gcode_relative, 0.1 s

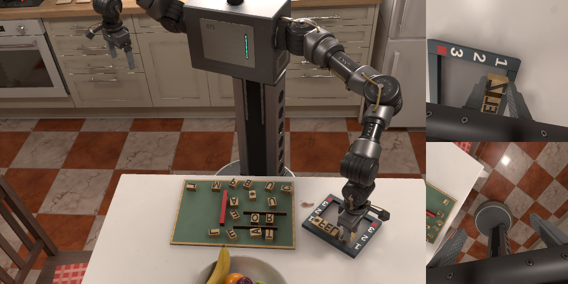R 371 -301 1192, 0 0 -100, -34 -94 0, 110. L 488 588 811, 0 0 -100, 97 -26 0, 35. Camera 1389 721 1999, -62 -42 -66, -48 87 -10

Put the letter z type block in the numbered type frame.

T2 G91 G1 X0.4 Y0.7 Z-5.7 A0.0 B0.0 C0.0 S29.0
